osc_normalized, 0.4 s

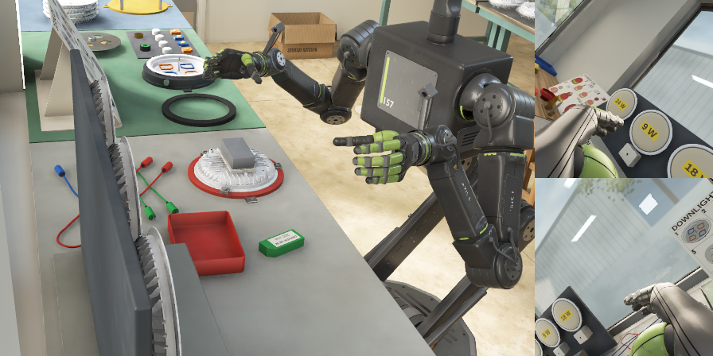R 385 -277 983, 52 85 -2, 82 -50 28, 96, tips 15 -12 123, 21 106 124, 4 106 125, -13 107 122, -28 104 102. L 492 260 1052, 92 -40 -1, -39 -88 -29, 96, tips 15 12 123, 21 -106 124, 4 -106 125, -13 -107 122, -28 -104 102. Base. Camera 1220 1031 1556, -52 -71 -48, -83 55 8

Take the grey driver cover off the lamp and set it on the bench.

[-0.027, -0.016, 0.005, 0.003, -0.006, 0.000, -1.00, 0.000, 0.000, 0.000, 0.000, 0.000, 0.000, 0.000, 0.000, 0.000, 0.000, 0.000, 0.000, 0.000, 0.000, 0.000, -0.027, -0.015, 0.017, 0.000, 0.000, 0.000, -1.00, 0.000, 0.000, 0.000, 0.000, 0.000, 0.000, 0.000, 0.000, 0.000, 0.000, 0.000, 0.000, 0.000, 0.000, 0.000, -0.002, 0.002, 0.001]
